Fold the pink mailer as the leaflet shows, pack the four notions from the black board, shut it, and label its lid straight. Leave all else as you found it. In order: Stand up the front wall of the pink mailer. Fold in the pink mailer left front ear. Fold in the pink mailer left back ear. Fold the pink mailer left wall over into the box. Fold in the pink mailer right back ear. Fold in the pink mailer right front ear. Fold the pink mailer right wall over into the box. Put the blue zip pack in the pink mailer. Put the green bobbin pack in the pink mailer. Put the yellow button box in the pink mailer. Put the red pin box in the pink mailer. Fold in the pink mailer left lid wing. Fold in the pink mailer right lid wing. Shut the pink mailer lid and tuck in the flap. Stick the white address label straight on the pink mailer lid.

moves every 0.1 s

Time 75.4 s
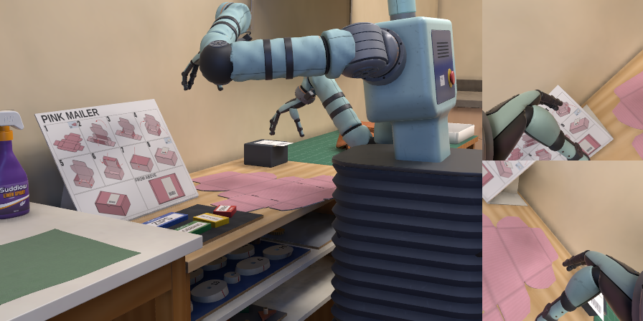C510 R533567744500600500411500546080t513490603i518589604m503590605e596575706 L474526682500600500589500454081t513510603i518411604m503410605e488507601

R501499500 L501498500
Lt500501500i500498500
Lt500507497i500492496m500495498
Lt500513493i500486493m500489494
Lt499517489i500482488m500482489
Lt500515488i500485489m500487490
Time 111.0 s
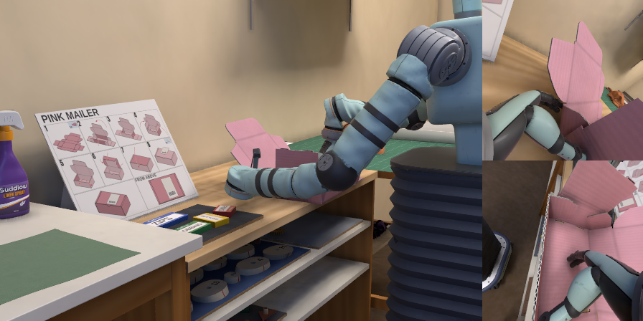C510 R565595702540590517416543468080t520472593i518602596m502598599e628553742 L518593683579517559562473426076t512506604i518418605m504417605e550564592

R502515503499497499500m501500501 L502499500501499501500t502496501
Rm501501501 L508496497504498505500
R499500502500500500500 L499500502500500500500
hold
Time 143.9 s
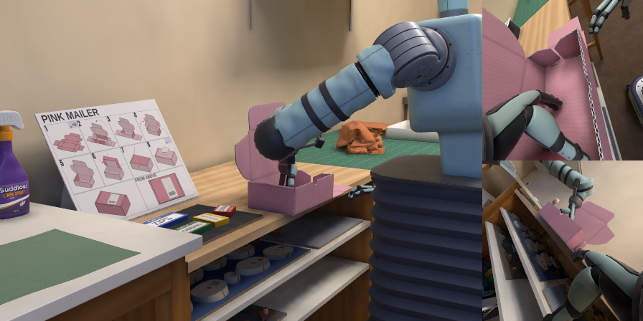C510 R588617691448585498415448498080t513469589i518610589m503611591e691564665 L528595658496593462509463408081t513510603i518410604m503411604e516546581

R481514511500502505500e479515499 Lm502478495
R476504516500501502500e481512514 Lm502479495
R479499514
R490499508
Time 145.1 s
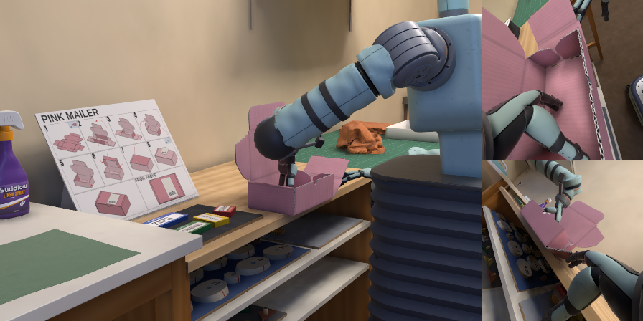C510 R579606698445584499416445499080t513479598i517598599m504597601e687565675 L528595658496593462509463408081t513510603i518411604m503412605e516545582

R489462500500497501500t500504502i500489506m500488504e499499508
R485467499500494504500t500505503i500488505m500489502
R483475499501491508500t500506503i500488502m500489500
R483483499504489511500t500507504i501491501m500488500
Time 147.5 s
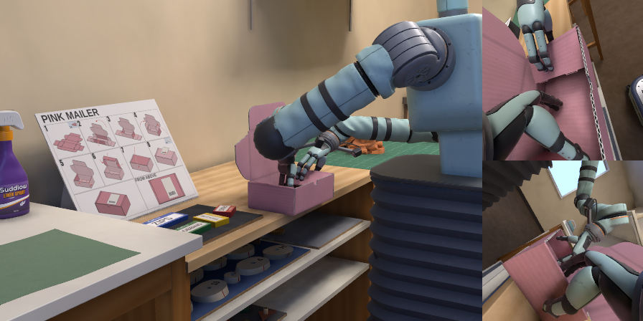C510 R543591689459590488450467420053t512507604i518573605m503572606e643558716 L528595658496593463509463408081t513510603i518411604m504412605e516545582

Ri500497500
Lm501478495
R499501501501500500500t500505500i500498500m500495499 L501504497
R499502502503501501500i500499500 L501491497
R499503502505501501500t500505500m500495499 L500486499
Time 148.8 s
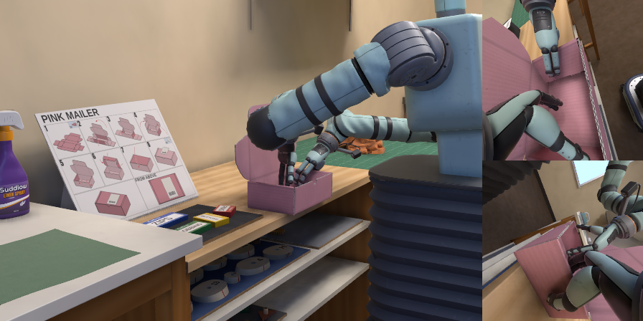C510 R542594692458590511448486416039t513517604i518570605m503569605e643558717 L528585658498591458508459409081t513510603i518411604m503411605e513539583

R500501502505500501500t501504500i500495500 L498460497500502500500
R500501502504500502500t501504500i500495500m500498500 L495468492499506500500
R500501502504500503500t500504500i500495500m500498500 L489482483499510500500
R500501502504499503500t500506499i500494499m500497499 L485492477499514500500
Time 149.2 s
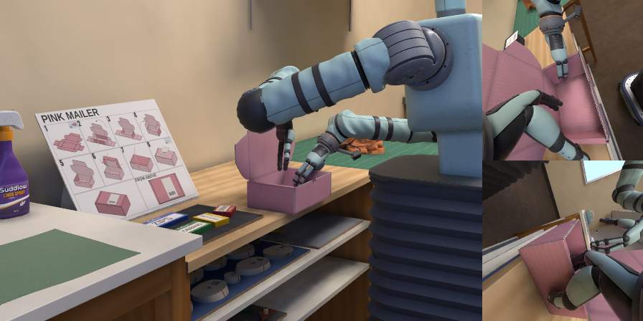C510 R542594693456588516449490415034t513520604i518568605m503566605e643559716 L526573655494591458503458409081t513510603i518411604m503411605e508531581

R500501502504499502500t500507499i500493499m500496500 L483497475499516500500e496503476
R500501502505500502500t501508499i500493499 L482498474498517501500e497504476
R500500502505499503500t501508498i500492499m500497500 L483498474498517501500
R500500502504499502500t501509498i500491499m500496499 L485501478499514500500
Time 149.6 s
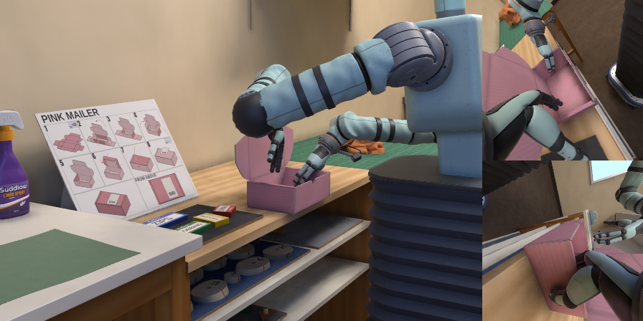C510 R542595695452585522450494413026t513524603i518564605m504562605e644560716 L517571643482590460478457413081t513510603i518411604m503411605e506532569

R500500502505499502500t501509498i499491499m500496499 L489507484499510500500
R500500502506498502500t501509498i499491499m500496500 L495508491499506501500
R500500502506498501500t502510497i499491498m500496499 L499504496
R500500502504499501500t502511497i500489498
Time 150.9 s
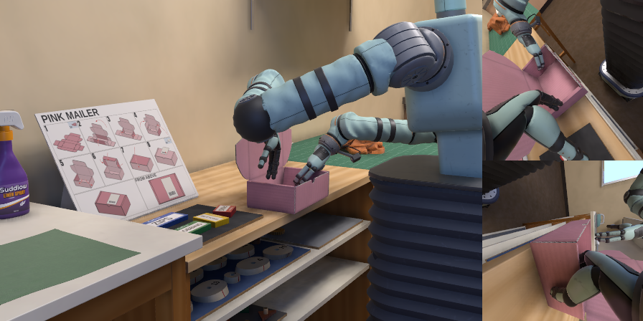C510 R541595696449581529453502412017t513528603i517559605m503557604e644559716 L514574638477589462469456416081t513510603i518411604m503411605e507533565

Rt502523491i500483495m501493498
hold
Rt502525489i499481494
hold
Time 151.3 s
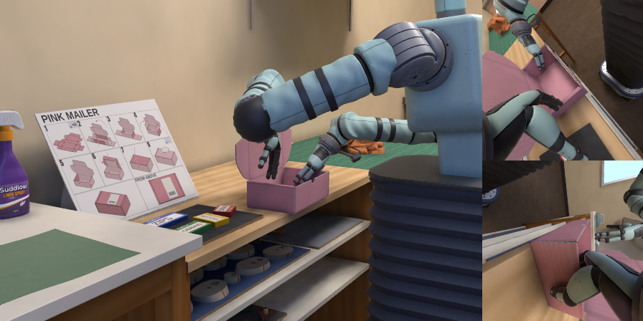C510 R541595696449581529453502412017t513528604i517559605m504556604e644559716 L514574638477589462469456416081t513510603i518411604m503411605e507533565

Rt503526488i500480494m500492497
Rt503527487i500480493
hold
Rt503529486i499479493m500492497 L501499500
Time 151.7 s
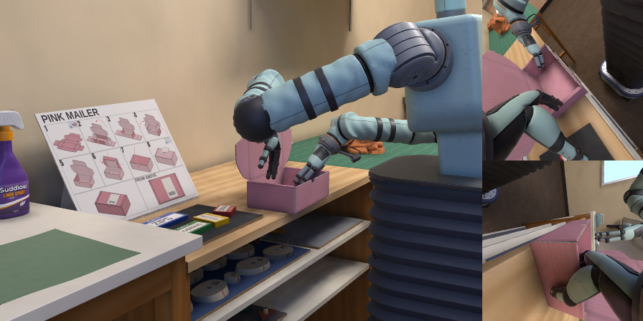C510 R541595696449581529453502412016t513528603i518558605m503555604e644559716 L514574638477589461469456416081t513510603i518411604m503411605e507533565

hold
Rt503530485i499479492m501491497
Rt504529485i499479492m501490497
Rt503522489m501491497
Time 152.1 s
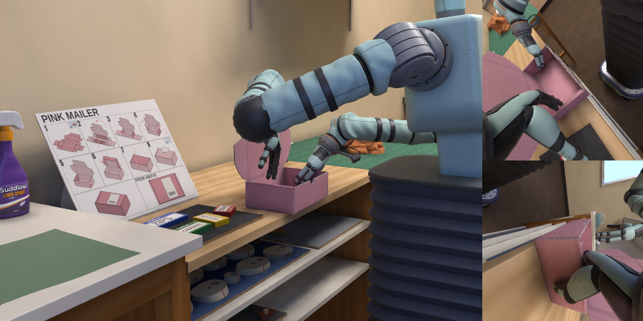C510 R541595696449581529453502412003t513536601i517552604m504552603e644559716 L514574638477589461469456416081t513510603i518411604m503411605e507533565

R501499499t502517492i500486494m500493497
hold
Rm500493497
Rt503521489i499483493m500492497
Rt503525486i499481492m500490496
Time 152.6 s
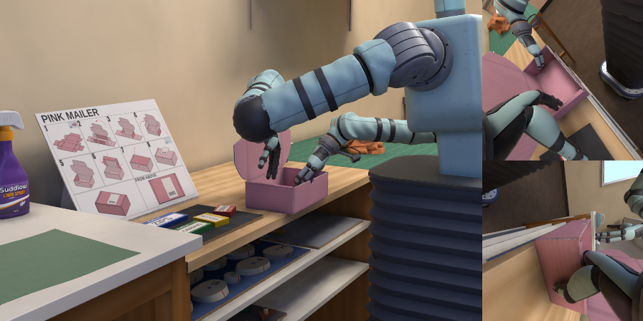C510 R541595696449581529453502412003t513536602i517552604m503552603e644559716 L514574638477589461469456416081t513510603i518411604m503411605e507533565

Rt504528483i499479490m501489495
Rt503524486i499481491m501490495
Rt504527483i497479490m501489495
hold
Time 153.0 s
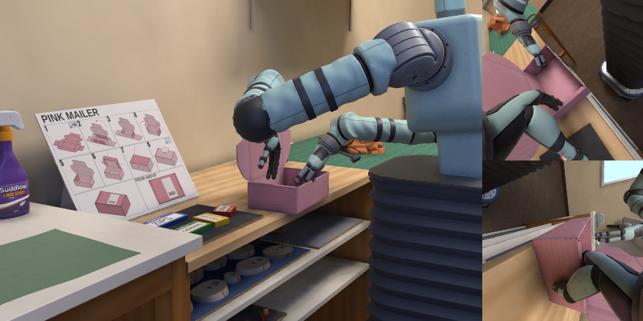C510 R541595696449581529453502412003t514535602i522550604m504551603e644559716 L514574638477589462469456416081t513510603i518411604m503411605e507533565

Rt503527483i493481490m500490495
R498504500503501504500t502521489i495484493m500492497 L499502501500497500500
R495508501506502508500t501515493i497488495m500494497 L498506503500494500500
R496510501505501507500t502511496i498491497m500496498 L498508502500495500500
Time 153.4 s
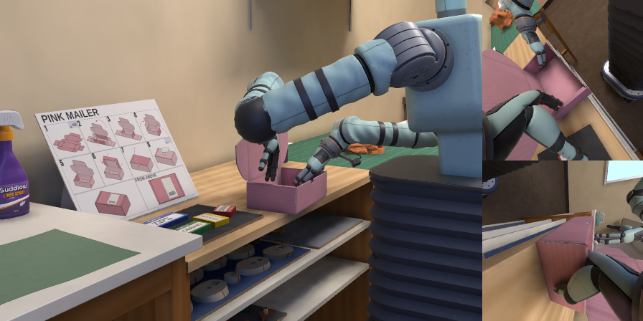C510 R540596696444576532452502412003t511535602i517551604m504551603e646562713 L514576639479589460473456414081t513510603i518411604m503411605e507534566

R498510502t504509497i500493498 L499508501
R498510502t503510496i500495499m499499500 L499506501
Rt503509496i500496499 L499506500
Rt503509497i500497499m500500501 Lm500497501
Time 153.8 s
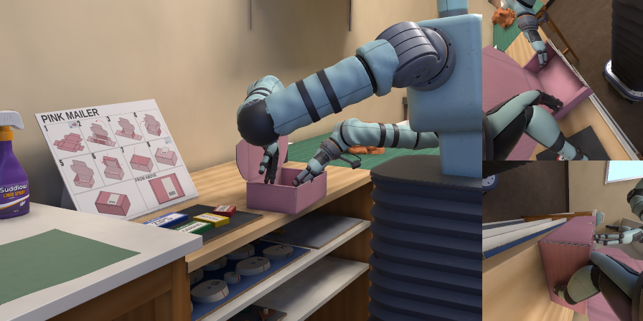C510 R540597696443575533452502413005t511533602i518550604m503551603e646562712 L514578640480590461475457413081t513510603i518412604m503414604e508535566

Rt503508497 L499505499
Rt503507498i500497499 Lm501495501
Rt503508498m500498500 Lm500494501
Lm501493501
Lm500492501
Ri500496499 Lm500491500
Lm500490500
Rt502506498i500497499 L499503498497499500500
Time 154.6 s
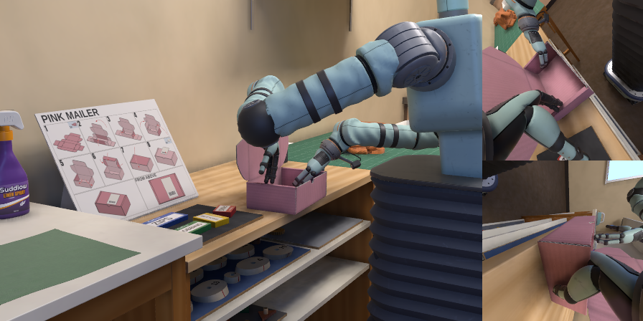C510 R540597696443575533451502413005t511533603i518551604m504551604e645562712 L514578640480590462475458413081t513510603i518412604m503415606e508536565

R499506502t501502500i500499500m500499500 L502495498497497500500m500489499
R499505502t500499500i500501500m500501500 L505488501499498500500m500489499
R499504502t500499500i500502500m500502500 L507490515506503503500m501496499
Rt500498500i500503500m500503500 L511496529513509505500m500504500e510518510
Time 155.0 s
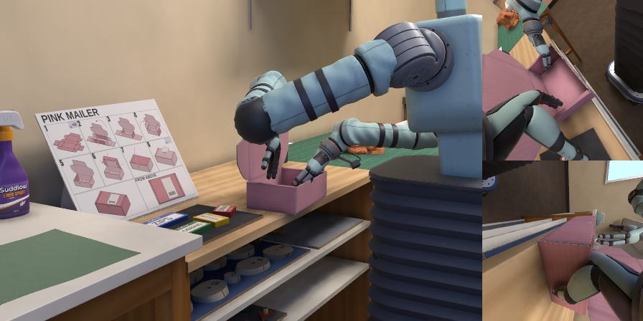C510 R540597696444576533452502413007t511531603i518551604m504552605e646562713 L515575641480591463477459412081t513510603i518412604m503404605e508535567

Rt500498500i500503500m500503500 L513502537518514507500m500507500
Rt500491500i500507500m500507500 L513506541521516508500
Rt501484501i500513502m500512501 L512508543521516508500
L511509541521516508500
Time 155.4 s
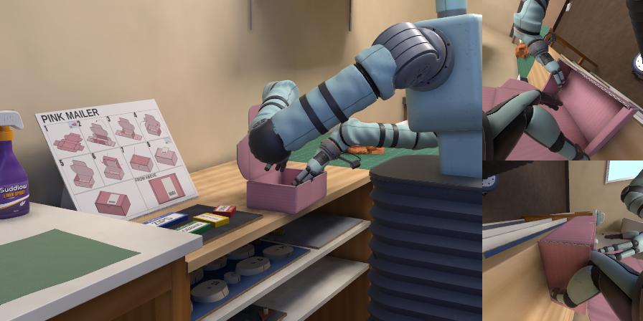C510 R540597696443575533452502413022t511524604i518559604m504559605e646562712 L520577661464593498459483411081t513510603i518412604m504410605e515547572

Rt502489501i500507501 L508515534518514507500
R500503502 L504524524513510505500
R501499501 L498534512508505503500
R503491499 L493538503
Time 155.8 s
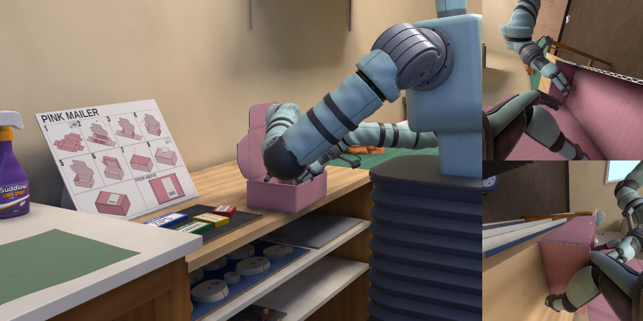C510 R540597697443575534452503413040t513513605i518566605m504566605e646562713 L521588673459589522447496416081t513510603i518412604m504411605e522555573

R508474496 L489532500
R514460493 L489522501
R520458494500500501500e513489510 L491510503
R523462498499502500500 L492502504500501500500
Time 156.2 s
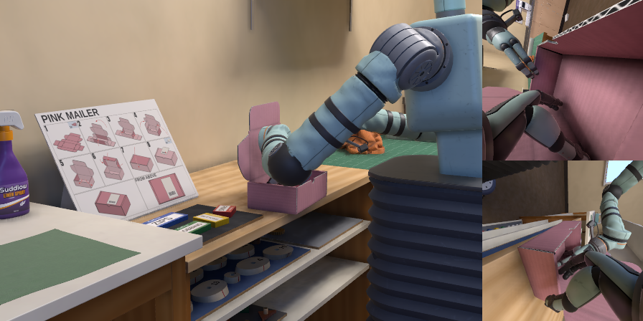C510 R546583695442574534451502413040t513513605i518566605m504566605e651558716 L516598674459588523446496416081t513510603i518412604m504411605e524557573

R521475505495506498500 L492499505500503500500
R517485511490511497500 L490499507500503500500
R512491513486515496500 L489499508500503500500
R508494512484518494500 L490498507500504500500
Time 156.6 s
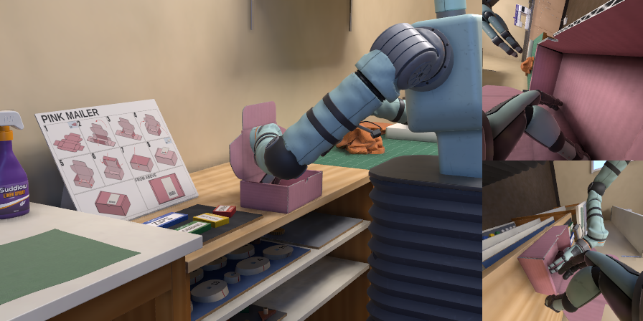C510 R553575698449580532441495419040t513513605i518566605m504566605e657554719 L513599677460588524443496418081t513510603i518412604m504411605e522554577

R507496511483519494500 L493498505500504501500
R507495511484519494500 L496499503
R507495511484519494500e503501498 L499498501501501500500
R507495511484519494500e503501497
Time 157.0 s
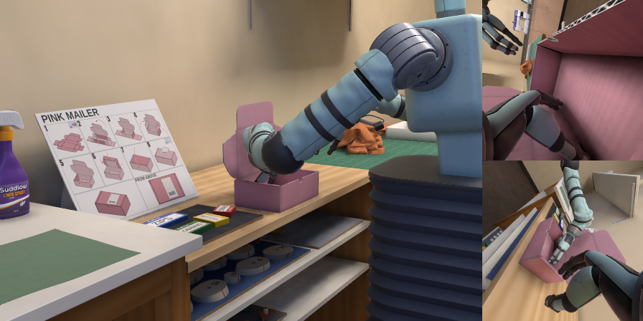C510 R557574704466591523420484443040t513513605i518566605m504566605e659554718 L510598679460588526440496420081t513510603i518412604m504411605e521552579

R507495512483519494500e503499499 L500499499
R507495512483519495500
R507496512484519495500
R507496510486517495500
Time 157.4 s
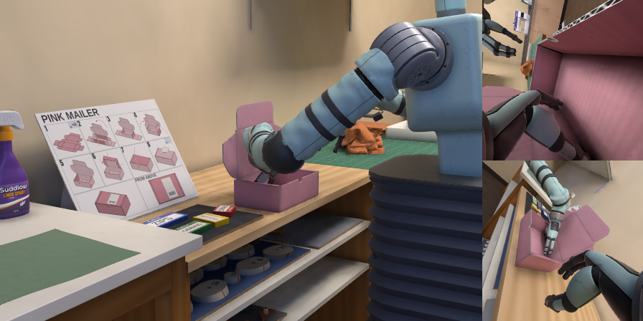C510 R560572709480598503404481478040t513513605i518566605m504566605e661553718 L510598680461588526439497421081t513510603i518412604m504411605e521552579

R504497505492510497500
hold
hold
hold
R501498499
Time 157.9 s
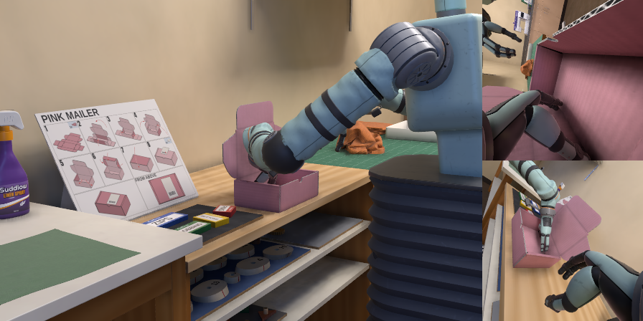C510 R561572711482598498402482487040t513513605i518566605m504566605e662552719 L510598680461588526439497421081t513510603i518412604m504411605e521552579

L502496498500499500500t500498501i500503501m500504500
L507487494500498499500t500493501i500505501m500506500
R500499499 L512478491499495496500t500492501
L513473490498487491500t500495501i500504500m500506500
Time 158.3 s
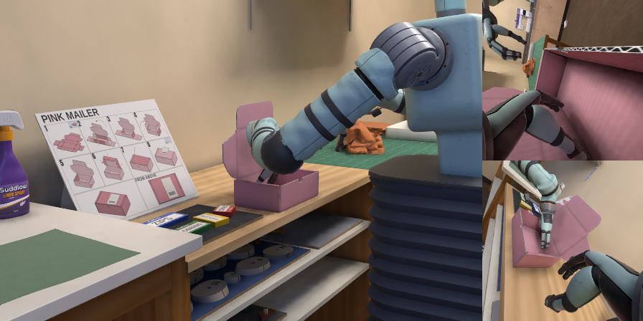C510 R561572711482598498402482487040t513513605i518566605m504566605e662552719 L513594678462589524443498418077t513506604i518416606m504416605e520552577

L511472490498480486500i500504499
L510472490498476483500t500498500i500503500e500502497
L509472490498475482500e501502498
L506473487498474483500e499501496
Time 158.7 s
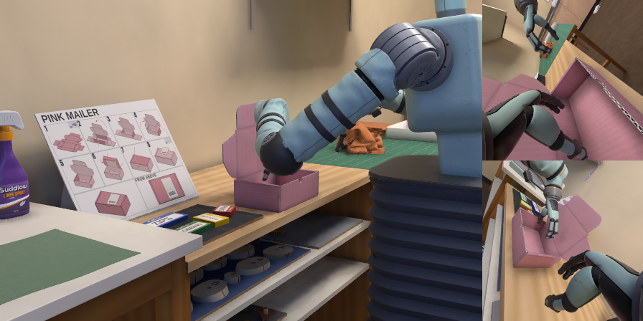C510 R561572711482598498402482487040t513513605i518566605m504566605e662552719 L517583674476596512469504405070t513502605i518420605m504419605e520552575

L501477480498474485500t499500500i500503500m500502500e498500489
L490486466499475490500i499500500m500501500e499503474
L480494452500476495500i500499500
L475499445500476497500i500498500m500499500
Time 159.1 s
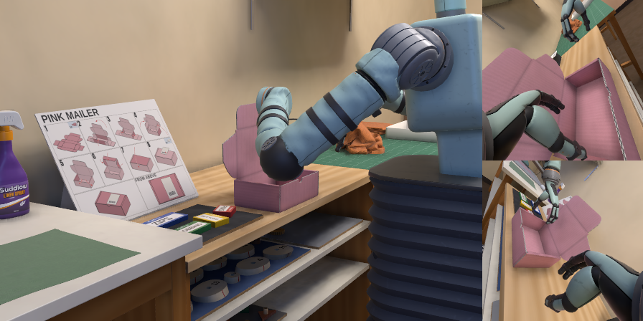C510 R561572711482598498402482487040t513513605i518566605m504566605e662552719 L514575659491600505513506401069t513502605i517420605m504421605e520553563

L473500444500476497500
L472500444500476498500
L471501446499476498500
L466504452499475498500e511498466
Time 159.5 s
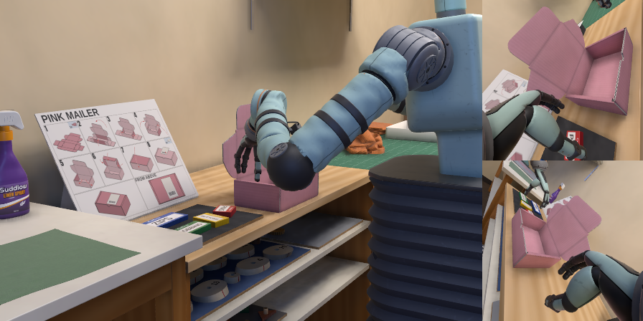C510 R561572711482598498402482487040t513513605i518566605m504566605e662552719 L502576634494600502549505413069t512502605i518420605m504420605e523552542

L460506458500475498500
L453509465500475499500
L449511471499475499500
L445512473499475498500
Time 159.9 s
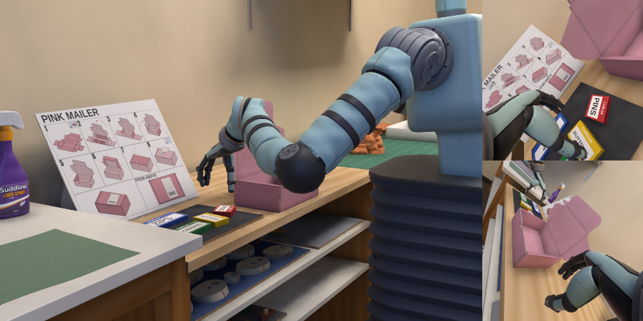C510 R561572711482598498402482487040t513513605i518566605m504566605e662552719 L482580618497600501578503438069t512502605i518420605m504420605e526552535

L445513475500476498500
L449513478500477499500
L457515482499479500500
L474518493499485500500
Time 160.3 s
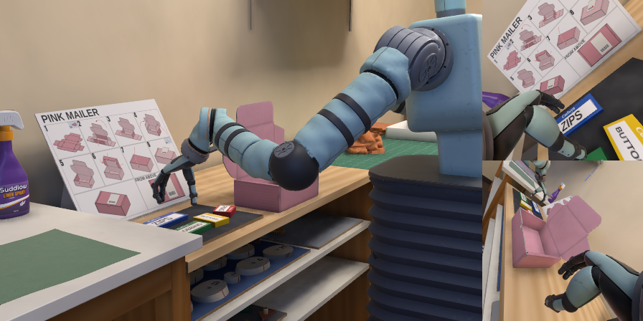C510 R561572711482598498402482487040t513513605i518566605m504566605e662552719 L462585610500600500593500464069t512502605i518420605m504420605e523551539

L490519502500492501500
L497512503500497501500
hold
hold
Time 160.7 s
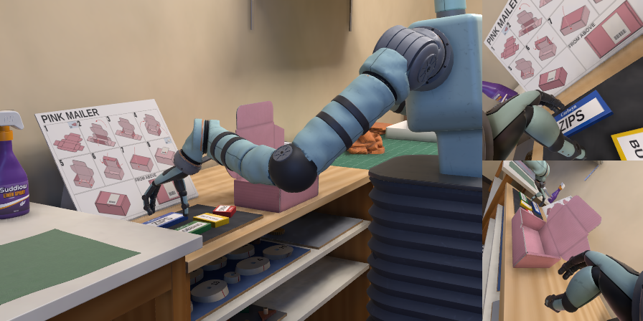C510 R561572711482598498402482487040t513513605i518566605m504566605e662552719 L457592609500600500597500475069t512502605i518420605m504420605e524553543

L501499500500501500500
L498499504500507500500
L496498507500514501500
L496498508500517501500
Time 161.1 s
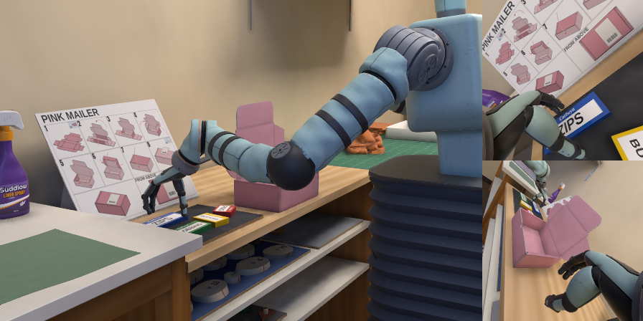C510 R561572711482598498402482487040t513513605i518566605m504566605e662552719 L456592611500600500594500465069t512502605i518420605m504420605e522552543

L496498508500516500500
L498498505501510500500
L500498501
hold
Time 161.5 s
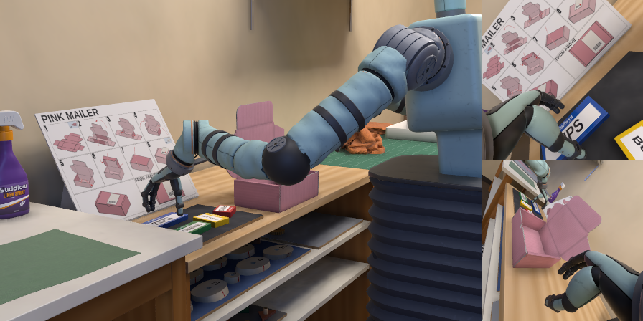C510 R561572711482598498402482487040t513513605i518566605m504566605e662552719 L455592613500600500587500450069t512502605i518420605m504420605e521550543

hold
hold
L496499494
L492499490500501500500
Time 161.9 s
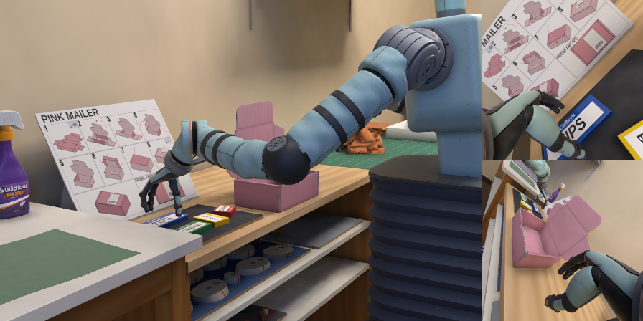C510 R561572711482598498402482487040t513513605i518566605m504566605e662552719 L453592612500600500587500450069t512502605i518420605m504420605e521549543

L495498493
L499498497
hold
hold
L500508499i500502500m500503500
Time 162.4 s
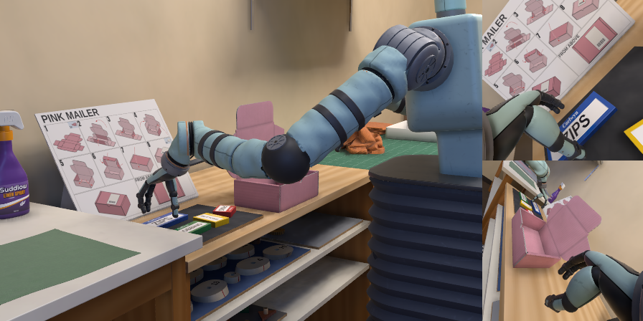C510 R561572711482598498402482487040t513513605i518566605m504566605e662552719 L452592611500600500586500450069t512502605i518420605m504420605e520549542

L500517499t500497499i500504500m500505500
L501513499i500504500
L501506499i500504500m500505501
Lt500495500i500504500m500505500
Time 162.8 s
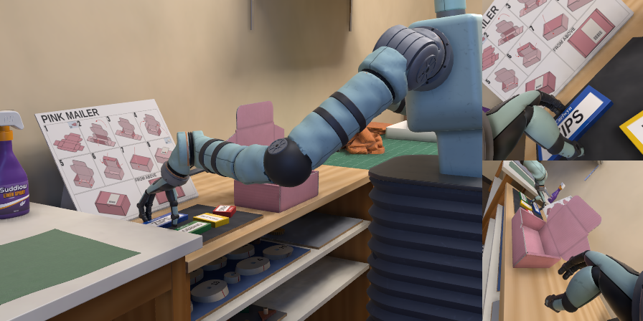C510 R561572711482598498402482487040t513513605i518566605m504566605e662552719 L452597610500600500586500450062t513499604i518423605m504424605e521551543

Lt500494500i500504500m500505500
Lt500494500i500504500m500505500
Lt500495500i500504500m500505500
Lt500495500i500505500m500505500
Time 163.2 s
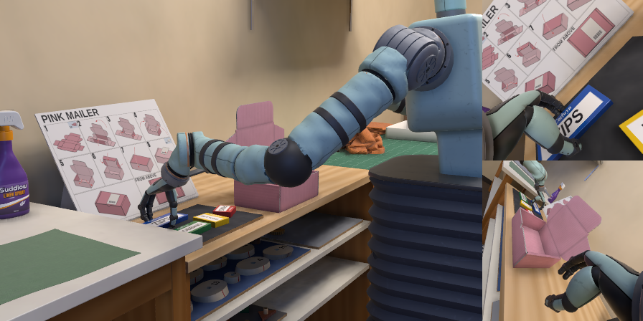C510 R561572711482598498402482487040t513513605i518566605m504566605e662552719 L452598610500600500586500450050t513493604i518429605m504431605e521551543

Lt500495500i500504500m500505500
L501493500t500500501i500505500m499500500
L502486500i500505500m500499500
L505477501t500495500i500502500m500502500
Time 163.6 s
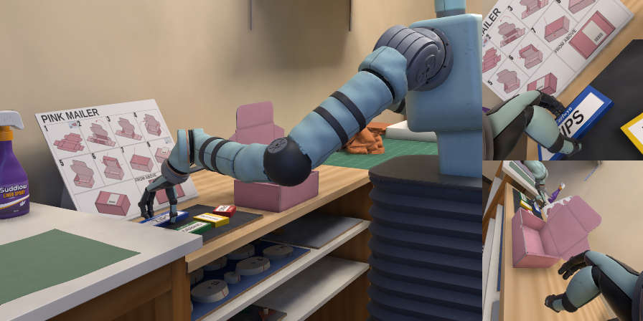C510 R561572711482598498402482487040t513513605i518566605m504566605e662552719 L452595610500600500586501450048t512493605i518433606m503432606e521550542

L512470504t501486498i500504499m500504499
L528473509t501480497i500508499m500507499
L543479514500501499500i500510498
L551482517i500512498m500508498
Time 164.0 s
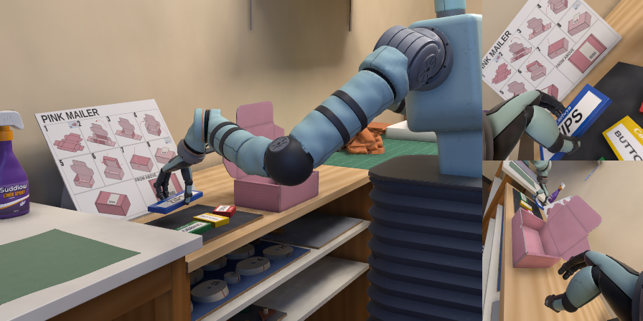C510 R561572711482598498402482487040t513513605i518566605m504566605e662552719 L464584614499600500586501449045t513489604i518432605m503432606e522549539

L553483518500501499500
L554484518t501483498
L553485518500502499500i499511499
L551486522
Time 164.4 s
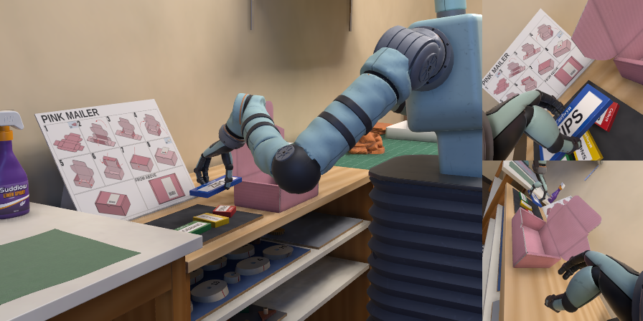C510 R561572711482598498402482487040t513513605i518566605m504566605e662552719 L484578622499600501586501448044t513490604i518433605m503433605e525554540

L547488527
L541493536
L536497544499501500500
L532499547
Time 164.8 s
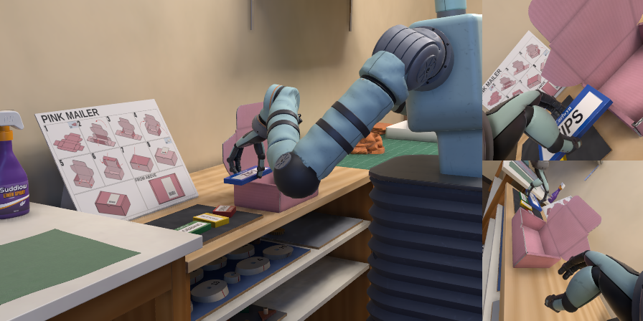C510 R561572711482598498402482487040t513513605i518566605m504566605e662552719 L505575638500600500585500447044t513490605i517433605m503433605e526559557

L531499548500501499500
L531499548
L530500548501501500500e510499548
L527503545e508495542
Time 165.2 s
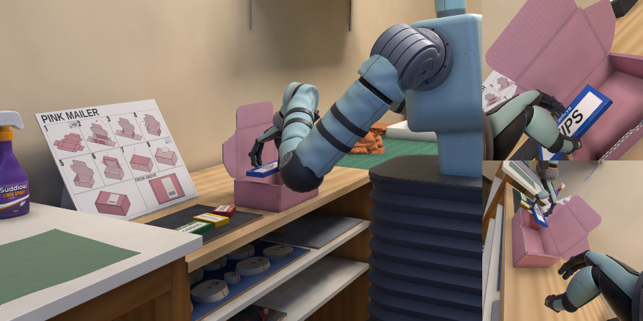C510 R561572711482598498402482487040t513513605i518566605m504566605e662552719 L518576660500600499584499446044t513490605i517433605m503433605e531561580

L524507540e504491535
L514518527e499491519
L504530515e497495504
L497538507
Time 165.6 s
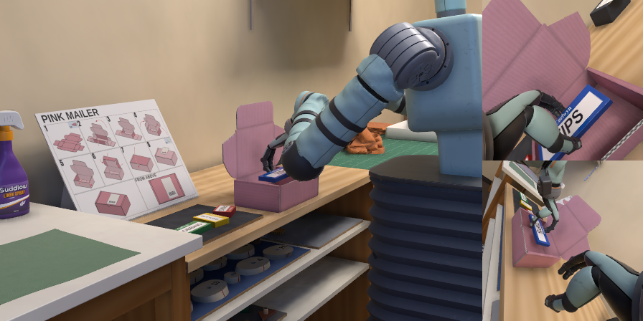C510 R561572711482598498402482487040t513513605i518566605m504566605e662552719 L524582673500600499584500446044t513490605i517433605m503433605e532558590

L495539503
L496530500
L498518499
L499508498
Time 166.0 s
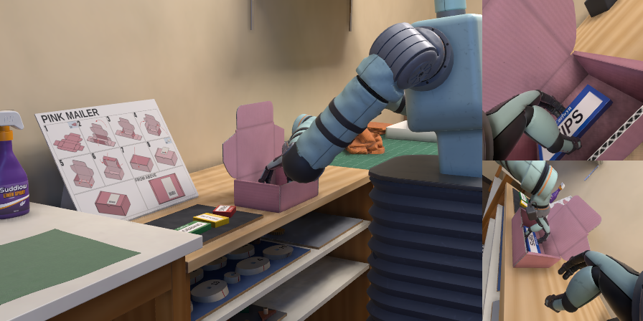C510 R561572711482598498402482487040t513513605i518566605m504566605e662552719 L523598676500600500584500446044t513490605i517433605m503433605e532559589

hold
hold
Lt500482497m501506499
hold
